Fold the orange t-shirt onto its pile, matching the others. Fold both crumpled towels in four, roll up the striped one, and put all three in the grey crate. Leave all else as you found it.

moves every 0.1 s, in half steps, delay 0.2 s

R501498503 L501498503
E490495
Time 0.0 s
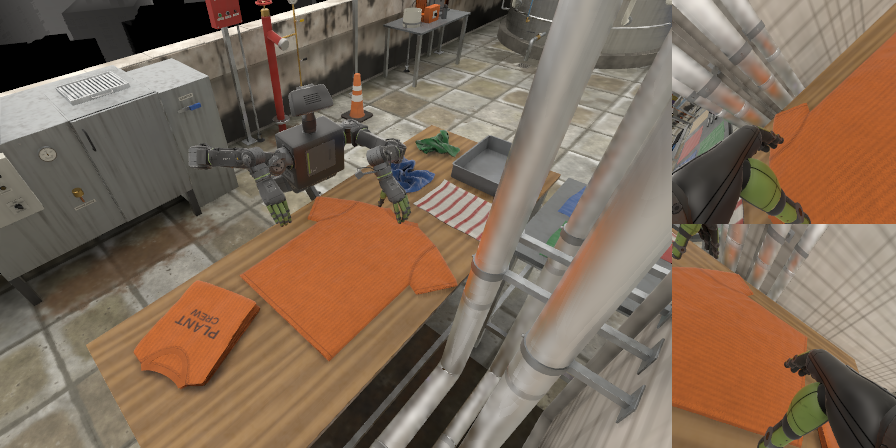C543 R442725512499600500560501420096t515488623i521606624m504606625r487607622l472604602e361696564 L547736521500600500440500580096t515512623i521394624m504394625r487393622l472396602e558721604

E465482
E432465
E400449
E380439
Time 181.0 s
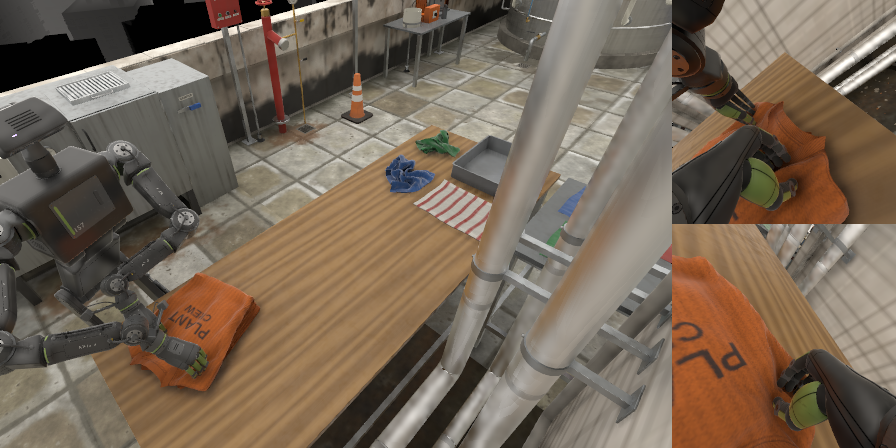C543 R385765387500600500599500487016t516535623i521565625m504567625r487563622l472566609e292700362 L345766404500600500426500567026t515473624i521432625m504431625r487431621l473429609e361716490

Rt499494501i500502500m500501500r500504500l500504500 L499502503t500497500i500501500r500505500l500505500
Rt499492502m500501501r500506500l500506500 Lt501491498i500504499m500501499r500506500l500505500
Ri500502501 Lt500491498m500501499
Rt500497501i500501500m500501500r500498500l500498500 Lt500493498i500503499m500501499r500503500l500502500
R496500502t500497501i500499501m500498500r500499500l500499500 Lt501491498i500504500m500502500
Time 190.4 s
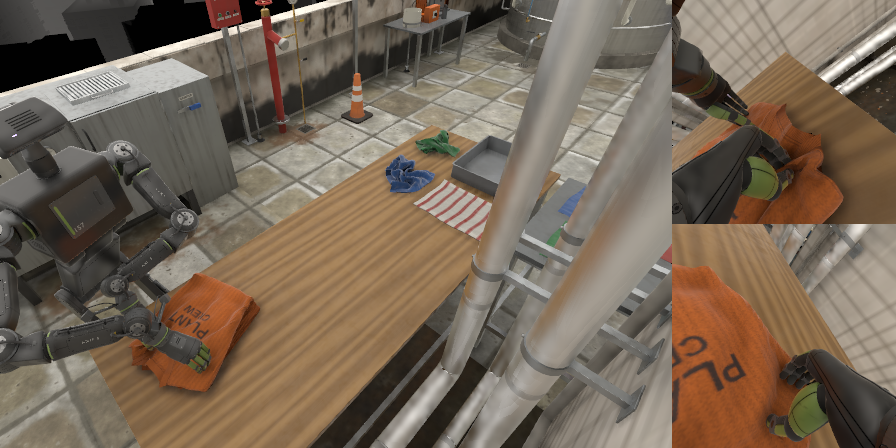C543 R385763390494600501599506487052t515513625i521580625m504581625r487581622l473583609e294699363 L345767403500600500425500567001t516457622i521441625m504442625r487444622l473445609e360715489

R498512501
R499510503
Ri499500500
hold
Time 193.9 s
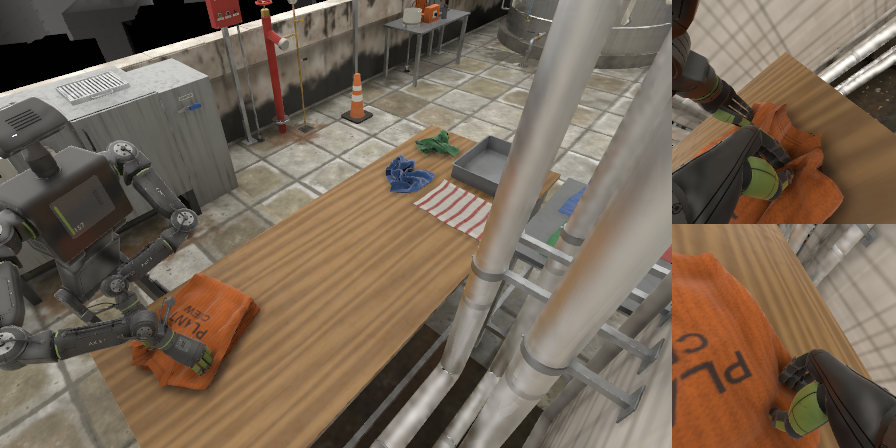C543 R385766390488599501598512487040t515520624i521575625m504575625r487575622l473577609e298699364 L345767403500600500425500567001t516457622i521441625m504442625r487444622l473445609e360715489

Rt499500500i500498500m500498500r500499500l500499500
Rt500503500i500499500m500499500r500496500l500495500
Rt500508499i500496500m500498499
Rt501513498i500493499m500496499r500497500
R492506502t502519495i500489498m500494499r500498500l500498500
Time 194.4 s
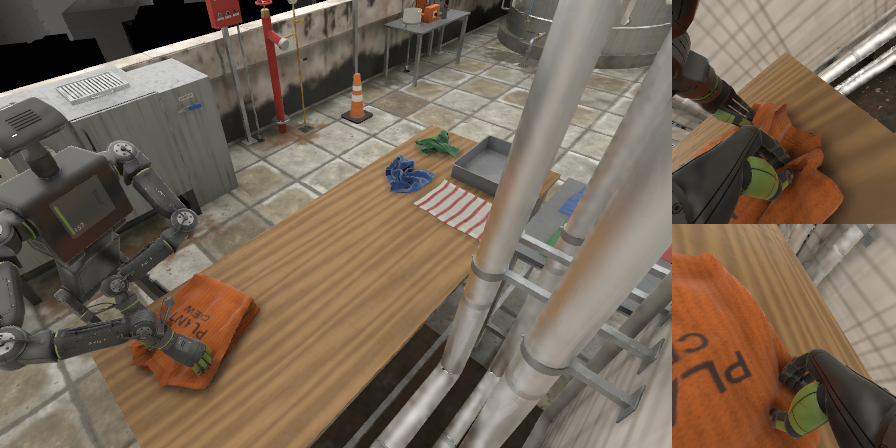C543 R385766390488599501598512487036t515523624i521574625m504574625r487571622l472572609e297699364 L345767403500600500425500567001t516457622i521441625m504442625r487444622l473445609e360715489

Rt502519495i499488498m500493499r500497500l500498500
Rm500494499r500496500l500497500
Rt500506499r500496500l500496500
Rt499500501i500496500m500497500r500496500l500495500
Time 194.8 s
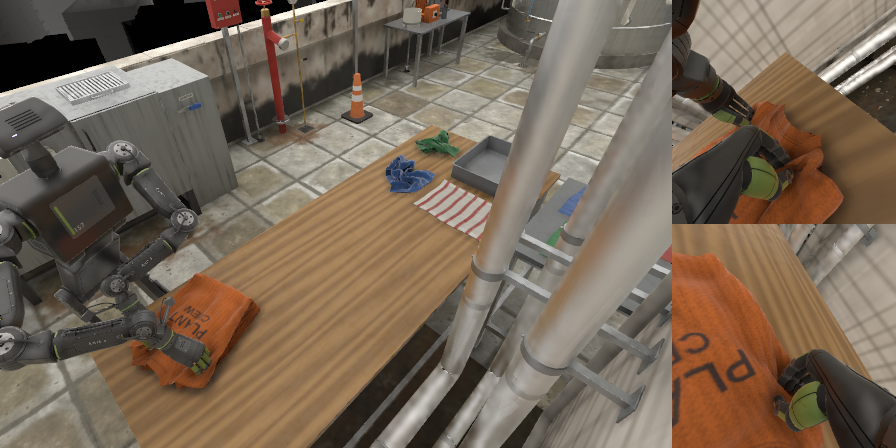C543 R385766390488599501598512487012t517540620i521566624m504568624r487568622l472570609e297699364 L346767403500600500425500567001t516457622i521441625m504442625r487444622l473445609e360715489

R493506503t499498501i500497500r500496500
Rt499498501r500496500l500497500
Rt499496501i500499500m500499501l500497500
Rt499498501i500498500
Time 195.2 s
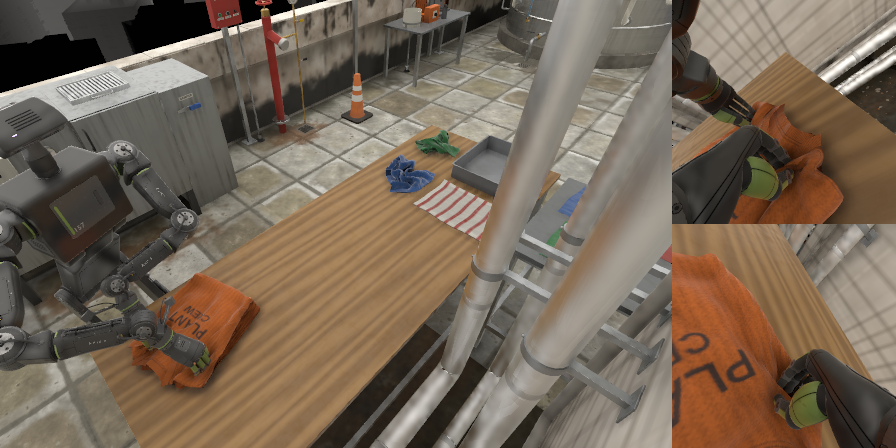C543 R385766390488599501598512487010t517539621i520564624m504565624r487564622l472565609e297699364 L346767403500600500425500567001t516457622i521441625m504442625r487444622l473445609e360715489

R492506502r500498499
Rt500503500i500496500m500498500
Rt500509497i500493498m500496499r500498500l500499500
R492506502t501513495i500490497m500495498r500498500
Rt501514494i500489496m500494498r500497500l500498500
Rt500510496i500492498m500496499r500498500
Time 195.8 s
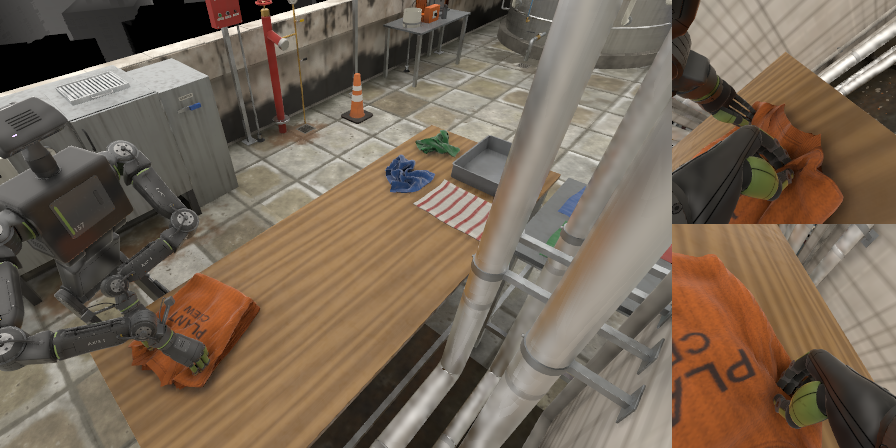C543 R384766390488599501598512487003t517543621i520561624m504561624r487561622l472562609e297699364 L346767403500600500425500567001t516457622i521441625m504442625r487444622l473445609e360715489

Rt501512495i500491497m500496499
Rt501516493i500488496m500495499r500498500l500499500
R492506502t501517492i500487496l500499500
Rt501517491m501495498r500498500l500498500
Rt501517492i499485495m501494498r500498500
R493506503r500498500l501498500
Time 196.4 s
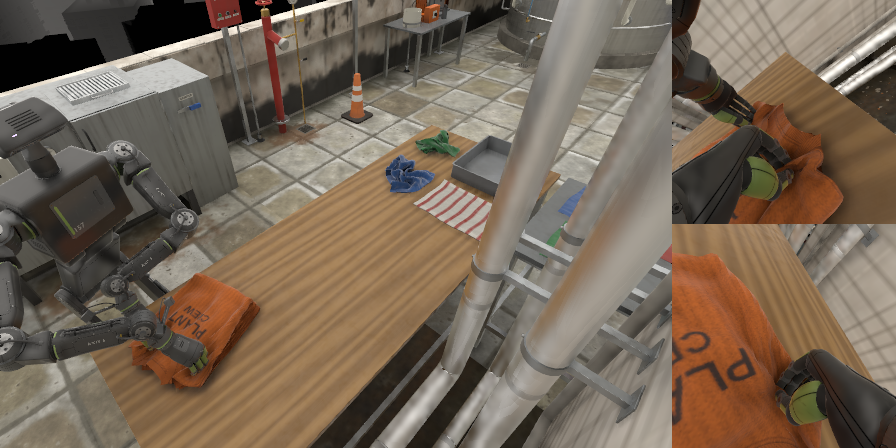C543 R384766390488599501598512487000t517547620i522560625m504558624r487558622l472559609e296699364 L345767403500600500425500567001t516457622i521441625m504442625r487444622l473445609e360715489

Rt501517492r500498500
R492506502i499484494m500493497r500498500
Ri499483494l500499500
Rr500498499
Rt501517491l500499500
Rt502518491m500493497
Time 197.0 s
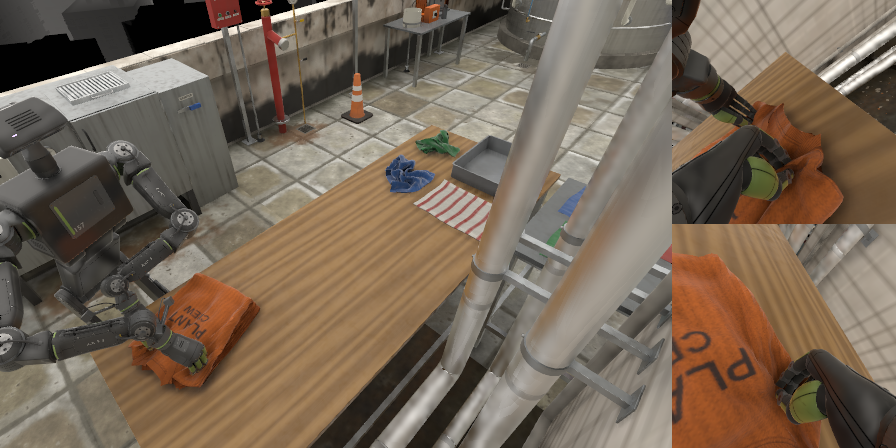C543 R384766390488599501598512487000t517547620i522560625m504557624r487554621l473556609e296699364 L346767403500600500425500567001t516457622i521441625m504442625r487444622l473445609e360715489

Rl500499500
hold
Ri498482494r500499500
Rm501493497
Ri499482493
Rt502519491i500482493m500493498r500499500l500499500
hold
Rt502519490
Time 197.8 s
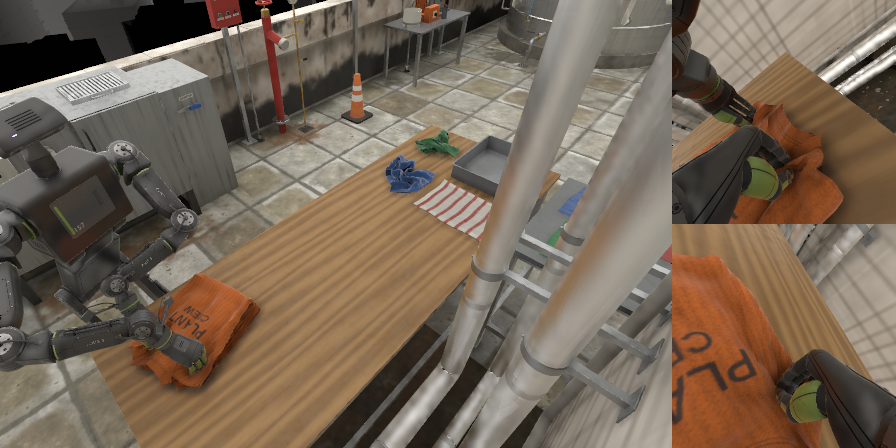C543 R384766390488599501598512487000t517547621i520560626m504557624r487554621l473556609e296699364 L345767403500600500425500567001t516457622i521441625m504442625r487444622l473445609e360715489

Rt502520490i499481493m501492497r500498500l500499500
hold
Rl500499500
Ri498480492l500499500
Rt501521489m500492496r500499500
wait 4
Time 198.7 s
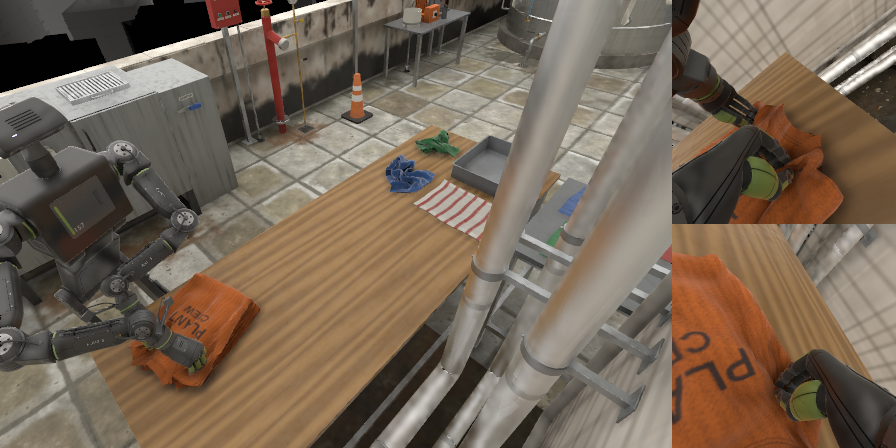C543 R384766390488599501598512487000t518548621i522560626m503554624r487551622l472553609e296699364 L345767403500600500425500567001t516457622i521441625m504442625r487444622l473445609e360715489

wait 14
R493500503 L499494503
R493494503 L499488503
R493486503 L499480503
R495478503 L499472503
R497472503501500502500 L499470503
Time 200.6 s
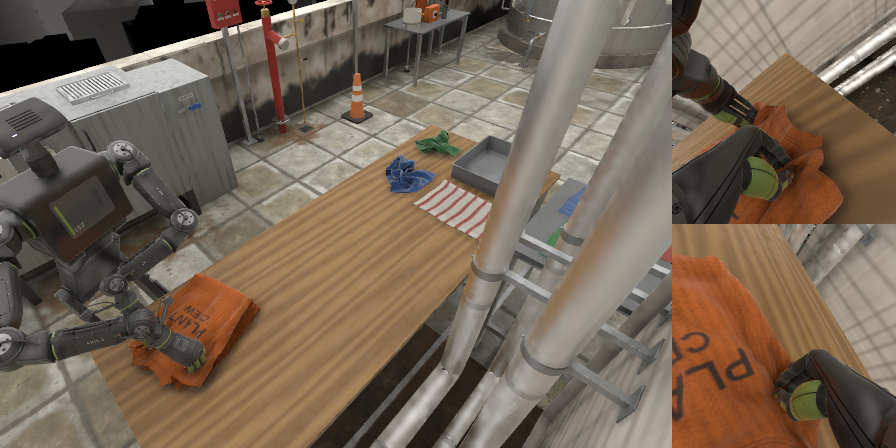C543 R383764390487599501598513487000t518548621i523560626m504553624r487551622l472553609e296699363 L345764403500600500425500566001t516457622i521441625m504442625r487445622l473445609e361715489

R498468505l500499500e505482496 L502470504t503475488
R502468508e505480496 L503470505
R502470508 L502470508
R503470512 L503470512i499518493m501508496
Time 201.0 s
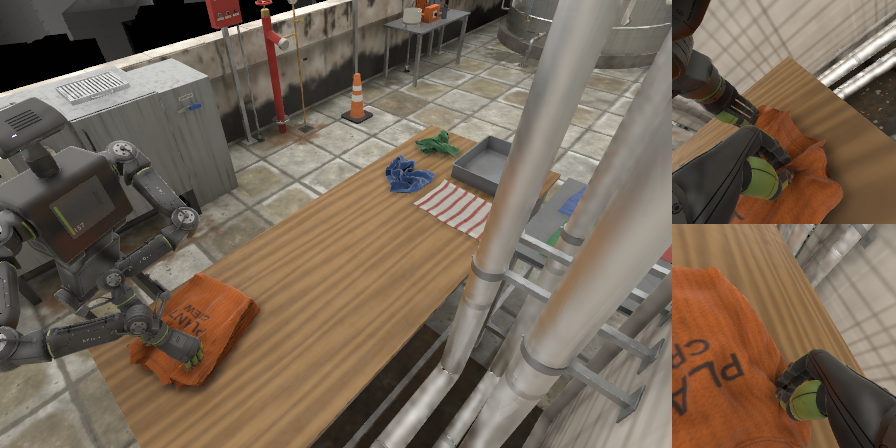C543 R383758390486599502598514487000t518548621i523560626m504553624r487551622l472552609e296695362 L346758403500600500425500566001t516457623i521441625m504442625r487445622l473445609e362713489

R504470514 L504472514l500501500
R503476512 L503478512r500503499
R504482509 L502484508
L501490506
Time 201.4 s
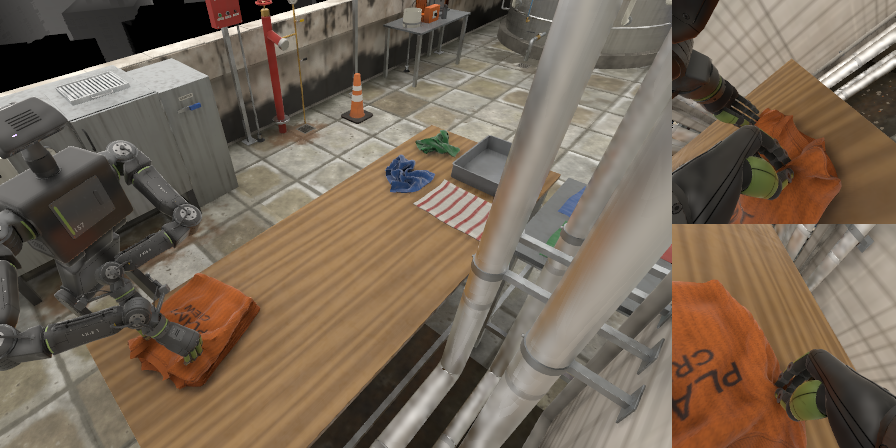C543 R384753392486599501598514487000t518548621i523560626m504553624r487551622l472552609e297693362 L347753405500600500425500566001t516457623i520441626m504442625r487446622l473446609e364711490

hold
hold
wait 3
R502490508 L502490508
R505480515 L506480517e514486507
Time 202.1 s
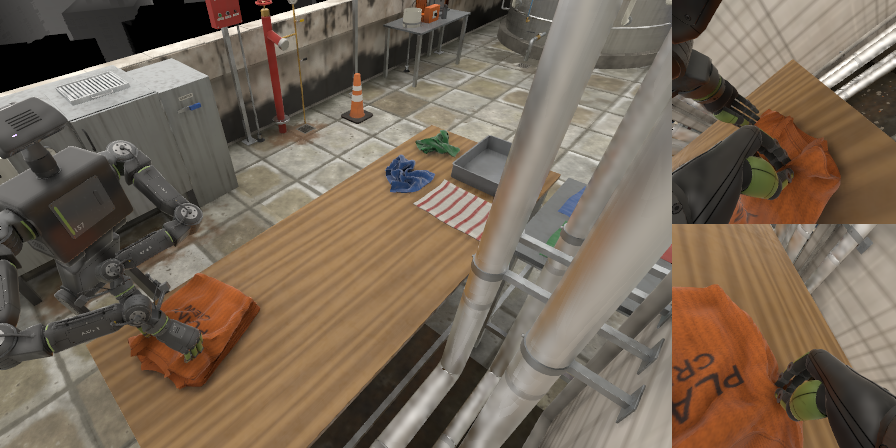C543 R384752392486599502598514487000t518548621i523560626m504553624r487551622l472552609e298693362 L347752406500600500425500566001t516457623i520441626m504442625r487446622l473446609e365711490

R508470523 L512472525
R513464527 L515468533
R514462531 L514466535
R515466533 L516466535
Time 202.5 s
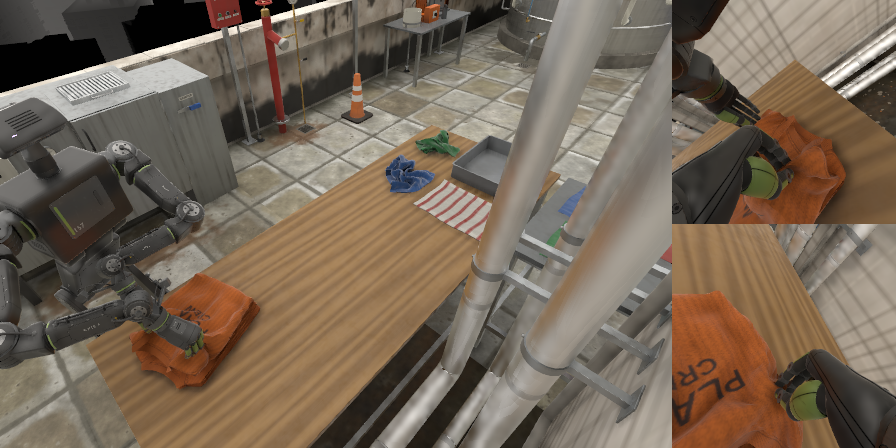C543 R386748395486599502598514487000t518548621i523560626m504553624r487551622l472552609e301691363 L349748409500600499425500566001t516457623i520441626m504442625r487446622l473446609e368708494

R515470533 L517470536
R516470535 L518472538
R517472536 L518474538
R519474536 L518476538
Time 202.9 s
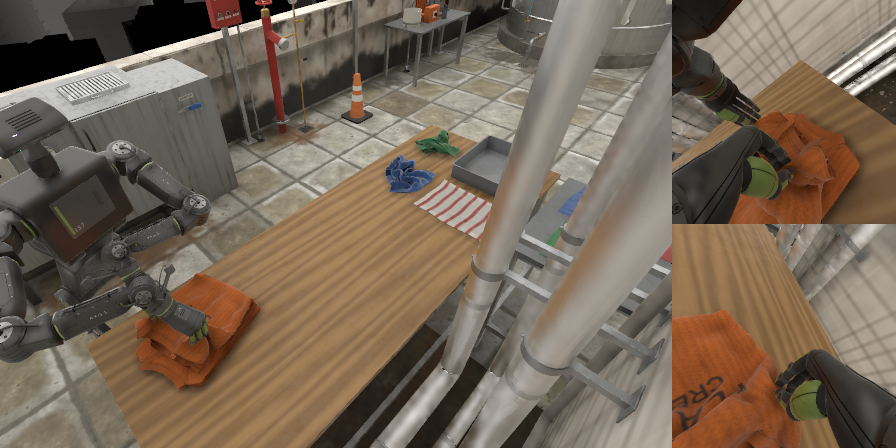C543 R389742401486599501598514487000t518548621i523560626m504553624r487551622l472552609e305690365 L352742416500600499425500566001t516457623i520441626m504442625r487446622l473446609e372707498

R520476539 L518476540
R521478541e533486524 L519478542e519484537
R522478543 L520478544
R522480543 L520480544
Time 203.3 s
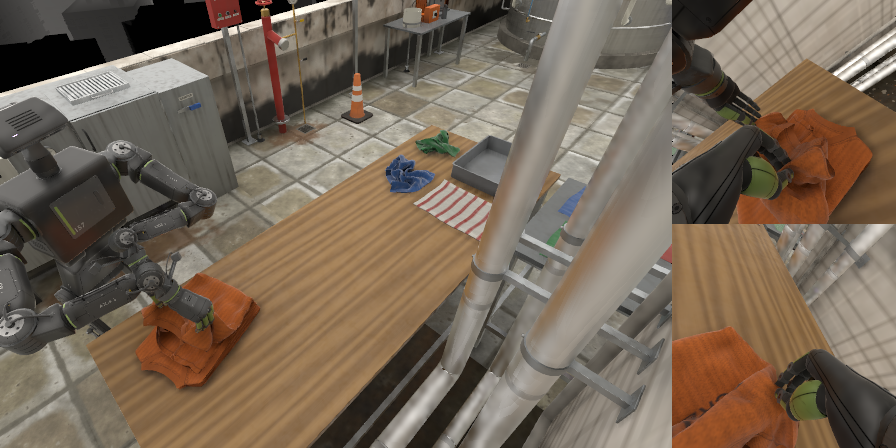C543 R393737409486599501598514487000t518548621i523560626m504553624r487551622l472552609e311688370 L356737424500600499425500566001t516457623i520441626m504442625r487446622l473446609e376705506

R520484544 L522484543
R522486543 L521486541502500499500
R522488543499500498500 L519490542
R521492541500500496500 L522494543
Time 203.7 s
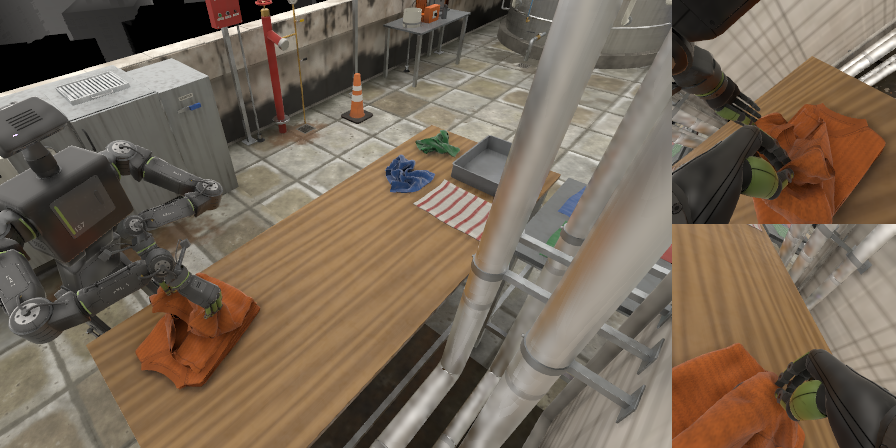C543 R399733419486599502598514487000t518548621i523560626m504553624r487551622l472552609e320685377 L362733434500600499425500566001t516457623i520441626m504442625r487446622l473446609e380702517

R519494542499500494500 L522494543
R519494542499500494500 L519494542
R519494542499500494500 L519496542
R518494540499500494500e523494531 L522496543e504488556
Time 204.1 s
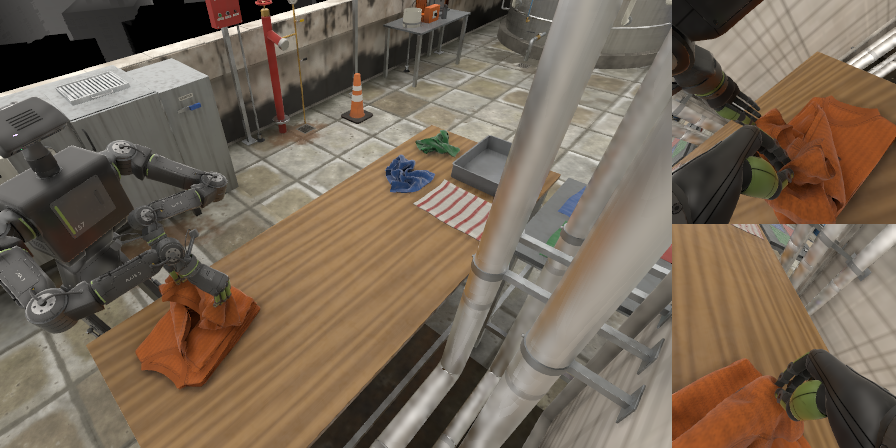C543 R403732427488599501599512487000t518548621i523560626m504553624r487551622l472552609e324685382 L366731442500600500425500566001t516457623i520441626m504442625r487446622l473446609e381702525

R519496542499500494500 L522496543e503486558
R520496539499500494500 L521496541
R515496533 L516498535
R508498523498500496500 L511498524
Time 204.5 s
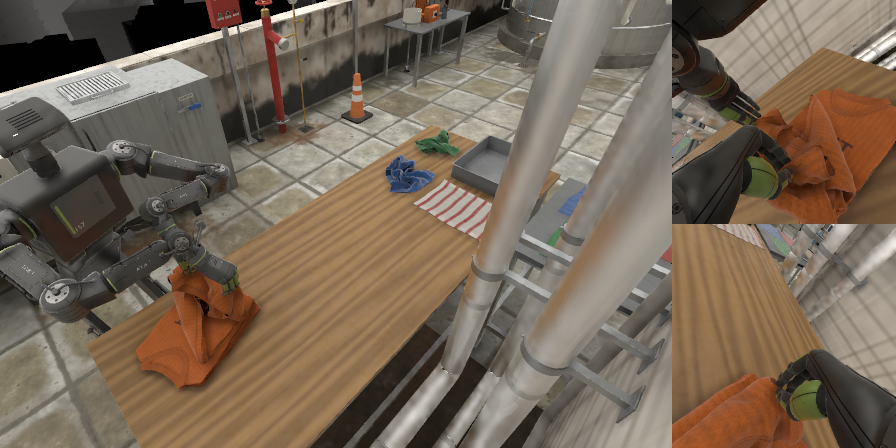C543 R409731437493600501599507487000t518548621i523560626m504553624r487551622l472552609e329685390 L372731453500600500425500566001t516457623i520441626m504442625r487446622l473446609e381699540

R502498510 L505498511
hold
hold
hold
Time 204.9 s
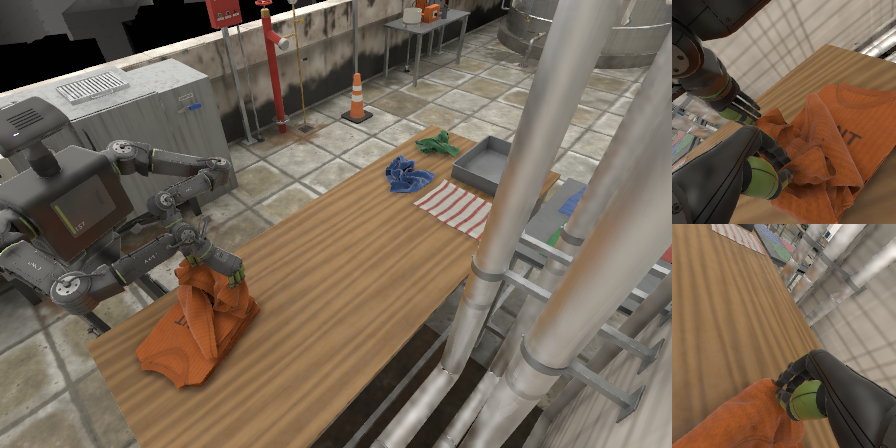C543 R411731441495600500599505487000t518548621i523560626m504553624r487551622l472552609e331685393 L374731457500600500425500566001t516457623i520441626m504442625r487446622l473446609e381699544

hold
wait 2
R497498497 L497496497
hold
hold
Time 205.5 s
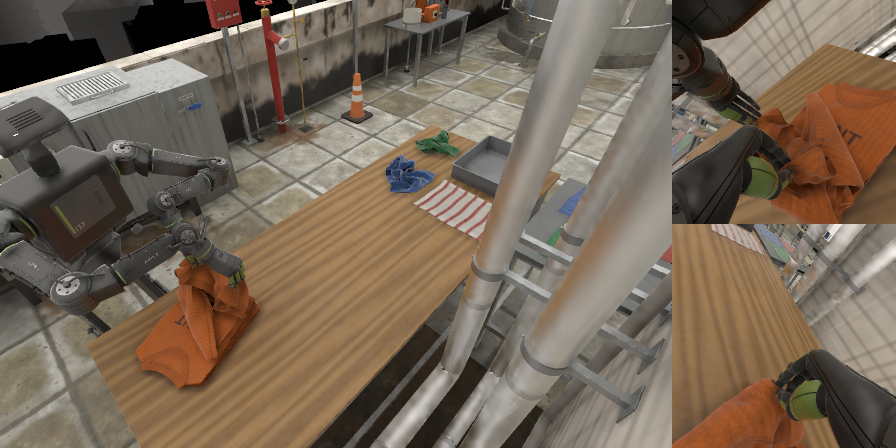C543 R411731441495600500599505487000t518548621i523560626m504553624r487551622l472552609e331685393 L374731457500600500425500566001t516457623i520441626m504442625r487446622l473446609e381699544

hold
hold
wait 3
R491496491 L491498491
R485496481 L486498480
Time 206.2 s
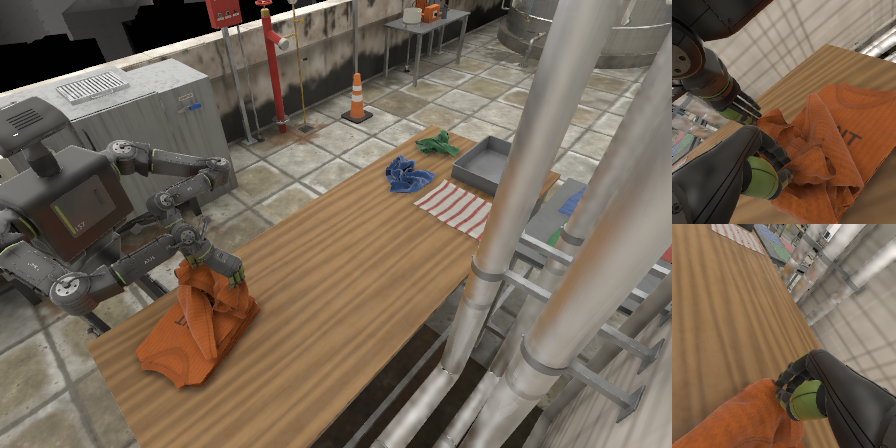C543 R411731441495600500599505487000t518548621i523560626m504553624r487551622l472552609e331685393 L374731457500600500425500566001t516457623i520441626m504442625r487446622l473446609e381699544

R479498468 L478498466
R474500459 L474500457
R473502455 L473500455
R474502457 L472500458
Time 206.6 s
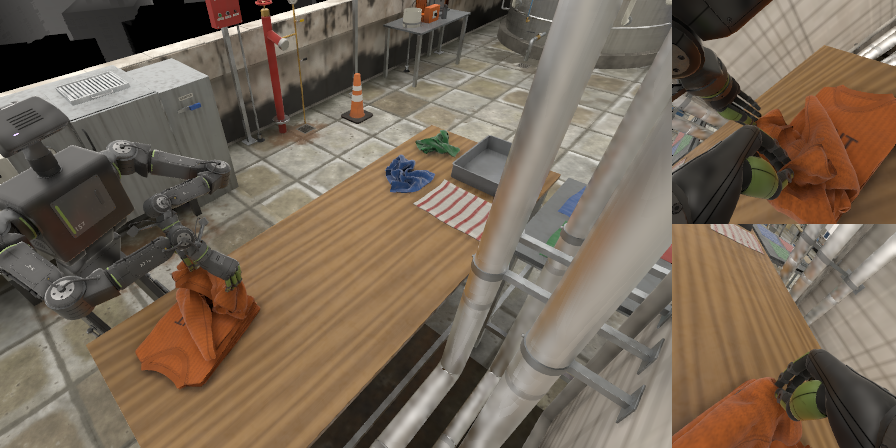C543 R408731436495600500599505487000t518548621i523560626m504553624r487551622l472552609e327686387 L371731452500600500425500566001t516457623i520441626m504442625r487446622l473446609e381700535

R475502461e476498467 L472502458
R475502461 L474504459e499500450
R475502461 L475504461
R476506463 L475506461
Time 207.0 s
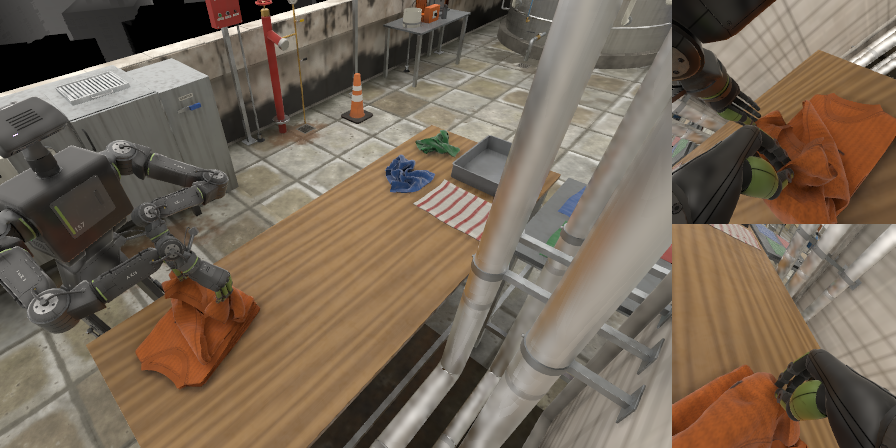C543 R403732428495600500599505487000t518548621i523560626m504553624r487551622l472552609e323686381 L366732443500600500425500566001t516457623i520441626m504442625r487446622l473446609e381702526

R476508463 L475510461
R478512462501500502500 L475516461
R478516462 L478520462
R477518464 L478522462498500501500
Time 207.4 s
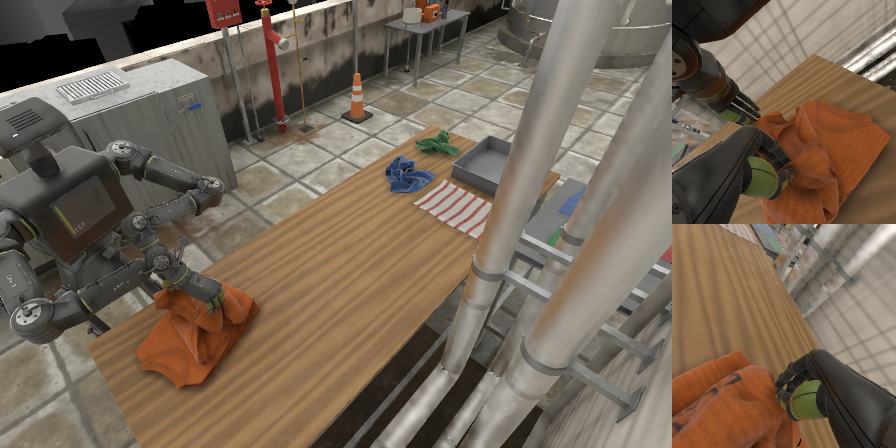C543 R398734418495600500599505487000t518548621i523560626m504553624r487551622l472552609e315687373 L361734433500600500425500566000t516457623i520441626m504442625r487446622l473446609e379703513

R480518465 L477524464
R480520465 L477526464
R480522467 L480526465
R481520469 L480526465
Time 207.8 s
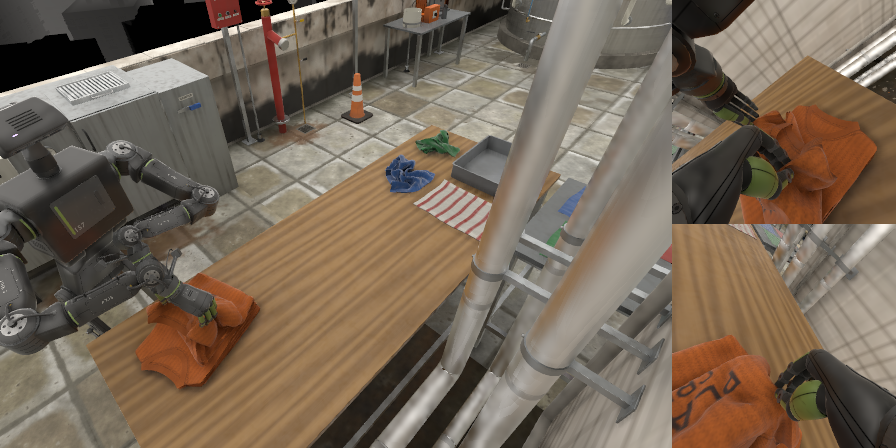C543 R394738409495600500599505487000t518548621i523560626m504553624r487551622l472552609e308689368 L356740424500600500425500566000t516457623i520441626m504442625r487446622l473446609e375707505

R481520469e475502483 L479526468
R484520470e475502485 L479526468e484506470
R485520472e477506489 L481526469
R486522474e478508490 L481528469
